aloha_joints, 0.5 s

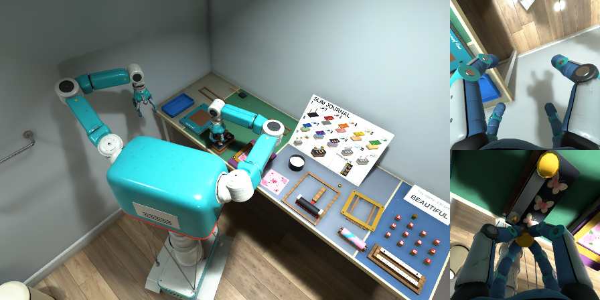R joints 86 32 -70 98 89 -92 -149, 425 -49 89, 0 0 -100, -61 -79 0, 17, tips 0 -15 121, 15 0 121, 0 15 121, -15 0 121. L joints 111 87 -96 114 -67 86 -134, 405 344 208, -1 0 -100, -100 0 1, 93, tips 0 53 123, 53 0 124, 0 -53 123, -54 0 123. Torso joints 370. Base. Camera -486 -414 1194, 60 21 -77, 33 -94 -1
[1.944, 1.520, -1.669, 1.990, -1.175, 1.501, -2.342, 0.74, 0.000, 0.053, 0.123, 0.053, 0.000, 0.124, 0.000, -0.053, 0.123, -0.054, 0.000, 0.123, 1.508, 0.562, -1.219, 1.719, 1.545, -1.608, -2.601, 0.13, 0.000, -0.015, 0.121, 0.015, 0.000, 0.121, 0.000, 0.015, 0.121, -0.015, 0.000, 0.121, 0.370, 0.000, 0.000, 0.000]

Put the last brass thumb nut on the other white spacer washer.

[1.943, 1.521, -1.669, 1.989, -1.175, 1.501, -2.344, 0.74, 0.000, 0.054, 0.123, 0.054, 0.000, 0.124, 0.000, -0.053, 0.123, -0.054, 0.000, 0.123, 1.507, 0.542, -1.224, 1.691, 1.531, -1.597, -2.688, 0.01, 0.000, 0.005, 0.109, -0.014, 0.000, 0.101, 0.000, -0.014, 0.101, 0.015, 0.000, 0.100, 0.370, 0.000, 0.000, 0.000]
